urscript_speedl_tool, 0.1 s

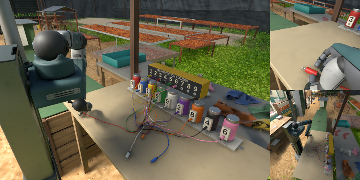R -356 672 951, -43 86 27, 51 -1 86, 13, tips 17 27 106, 18 66 108, 7 44 75. Base. Camera 1540, 0 46 89, 100 0 0

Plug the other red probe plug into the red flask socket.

speedl(in_tool([-0.015, 0.001, 0.038, 0.00, 0.00, 0.00]), a=5)
rq_move(230)
set_thumb([-0.011, 0.016, 0.000])
set_index([-0.005, -0.014, 0.000])
set_middle([0.000, 0.000, 0.000])
set_base([0.000, 0.000, 0.00])
